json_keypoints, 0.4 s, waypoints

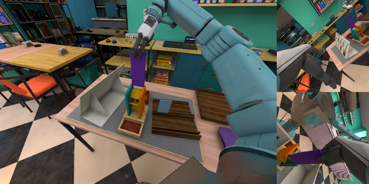R 521 -228 1167, 24 31 -92, -67 74 8, 0, tips 15 38 124, 22 52 126, 4 54 125. L 540 413 1304, 4 -10 -99, -70 71 -10, 96, tips 15 12 123, 21 -106 124, 4 -106 125. Base. Head -28 42. Camera 164 -39 1314, 66 -35 -67, -47 -88 0
{"right": {"points": [492.6, -264.6, 1277.7, 527.8, -235.0, 1166.4, 514.3, -220.1, 1168.0], "thumb": [15.1, 37.8, 124.2], "index": [21.7, 51.9, 125.7], "middle": [4.3, 53.9, 124.6]}, "left": {"points": [534.6, 424.9, 1423.2, 499.0, 453.5, 1298.0, 580.4, 371.7, 1309.9], "thumb": [15.2, 12.0, 123.1], "index": [21.2, -105.7, 124.2], "middle": [4.1, -106.2, 125.3]}, "base": [0.0, 0.0, 0.000], "head": [-0.489, 0.734]}

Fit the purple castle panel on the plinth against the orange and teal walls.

{"right": {"points": [493.0, -263.9, 1271.4, 527.6, -235.1, 1159.7, 514.3, -220.2, 1161.2], "thumb": [18.1, 51.8, 119.2], "index": [19.6, 40.9, 120.7], "middle": [4.4, 50.5, 123.0]}, "left": {"points": [534.9, 424.7, 1423.2, 498.8, 453.6, 1298.2, 580.2, 371.8, 1309.5]}, "base": [0.1, -0.1, 0.000]}
